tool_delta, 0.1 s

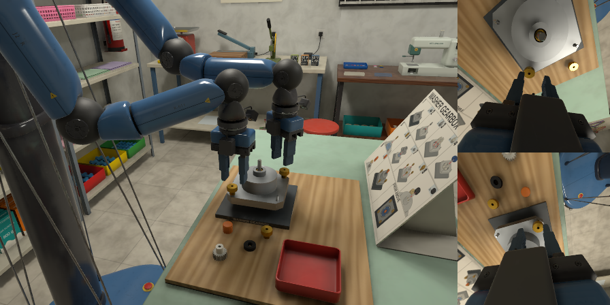R 2 400 679, 1 100 0, -92 1 39, 38. L 135 400 773, -1 100 0, -53 0 85, 38. Base. Camera 1367, -1 44 90, 100 3 0

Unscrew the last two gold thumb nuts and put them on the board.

R495509505499500546500 L498490504501500552500 B500500500
